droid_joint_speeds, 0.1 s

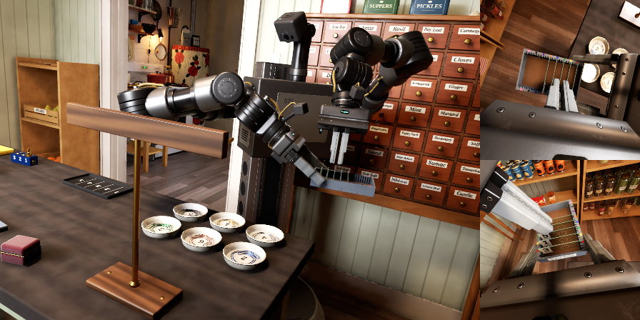R joints 84 54 -67 122 -54 -5 -78, 551 -162 168, 47 67 -57, 82 -57 0, 86. L joints 122 -10 -100 78 -66 14 -31, 555 -127 203, 34 -24 -91, -57 -82 0, 6. Torso joints 608. Camera 1209 -581 378, -92 31 -25, 30 95 10

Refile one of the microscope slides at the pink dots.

[0.00, 0.00, 0.00, 0.00, 0.00, 0.00, 0.00, 0.31, -0.05, 0.00, -0.02, 0.04, 0.03, -0.06, 0.02, 0.93, 0.000]
